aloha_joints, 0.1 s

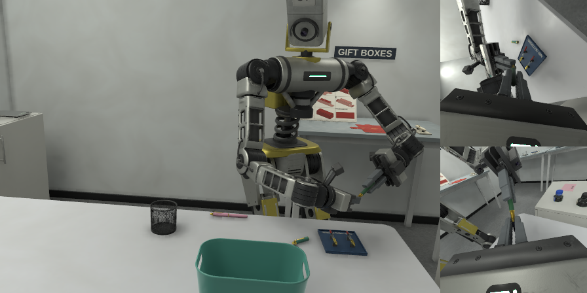R joints 18 10 -2 76 -94 98 -88, 423 -81 117, -11 96 -25, 99 12 0, 7. L joints 30 31 -49 102 -97 51 23, 415 -19 144, 10 -86 -50, 26 51 -82, 10. Torso joints 421. Base. Camera 1198 -893 528, -87 42 -25, 43 90 3
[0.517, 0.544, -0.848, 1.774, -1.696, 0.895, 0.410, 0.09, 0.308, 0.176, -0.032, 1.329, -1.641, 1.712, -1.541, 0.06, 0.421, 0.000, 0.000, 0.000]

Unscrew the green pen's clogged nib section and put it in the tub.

[0.495, 0.530, -0.817, 1.774, -1.711, 0.913, 0.883, 0.00, 0.308, 0.177, -0.035, 1.326, -1.643, 1.715, -1.544, 0.00, 0.421, 0.000, 0.000, 0.000]
